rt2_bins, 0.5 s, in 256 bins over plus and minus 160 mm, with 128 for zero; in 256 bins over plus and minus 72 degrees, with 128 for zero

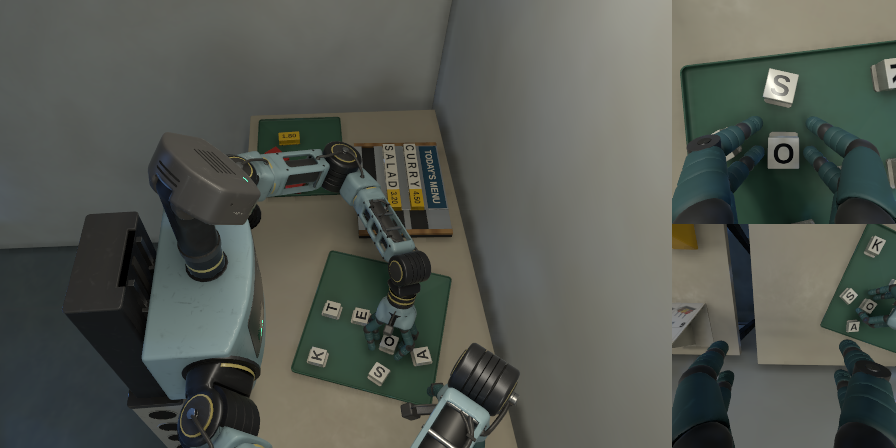R 427 -263 302, 0 0 -100, 0 100 0, 112, tips 19 -66 131, 19 66 131, -19 66 131, -19 -66 131. L 385 7 32, -18 -33 -93, -89 46 1, 44, tips 19 30 131, 19 -30 131, -19 -30 131, -19 30 131. Base. Camera 225 -491 1162, 5 60 -80, 100 -8 0

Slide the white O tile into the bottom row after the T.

0 128 128 128 128 128 128 0 128 128 128 128 128 128 128 128 128 128 128 128 128 128 128 128 128 128 188 128 123 128 128 133 128 128 133 128 128 123 128 128 128 128
